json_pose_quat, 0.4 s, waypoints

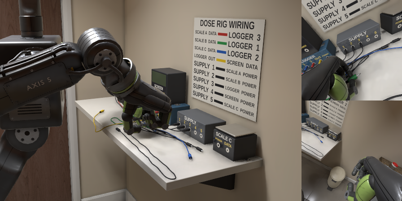R 280 -421 261, 0 23 -97, 96 26 6, 10, tips 18 29 106, 17 65 108, 6 43 74, -10 40 66, -21 39 60. L 421 218 43, 14 -19 -97, -92 -38 -6, 0, tips 18 -37 106, 18 -56 108, 7 -44 66, -10 -40 59, -21 -41 54. Base. Camera 146 -1071 504, 21 94 -25, 98 -22 1
{"right": {"position": [0.280, -0.421, 0.261], "rotation": [0.072, -0.601, -0.791, -0.093], "gripper": 0.010, "thumb": [0.018, 0.029, 0.106], "index": [0.017, 0.065, 0.108], "middle": [0.006, 0.043, 0.074], "ring": [-0.010, 0.040, 0.066], "little": [-0.021, 0.039, 0.060]}, "left": {"position": [0.421, 0.218, 0.043], "rotation": [0.038, 0.823, -0.555, 0.111], "gripper": 0.000, "thumb": [0.018, -0.037, 0.106], "index": [0.018, -0.056, 0.108], "middle": [0.007, -0.044, 0.066], "ring": [-0.010, -0.040, 0.059], "little": [-0.021, -0.041, 0.054]}, "base": [0.000, 0.000, 0.000]}

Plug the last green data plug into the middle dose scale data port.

{"right": {"position": [0.279, -0.420, 0.262], "rotation": [0.072, -0.601, -0.791, -0.094], "thumb": [0.017, 0.030, 0.107], "index": [0.018, 0.065, 0.107], "middle": [0.006, 0.043, 0.075], "little": [-0.021, 0.039, 0.059]}, "left": {"position": [0.404, 0.330, 0.073], "rotation": [0.015, 0.908, -0.404, 0.115], "thumb": [0.021, -0.060, 0.089], "index": [0.025, -0.033, 0.090], "middle": [0.007, -0.045, 0.063], "ring": [-0.010, -0.041, 0.057], "little": [-0.021, -0.042, 0.051]}}
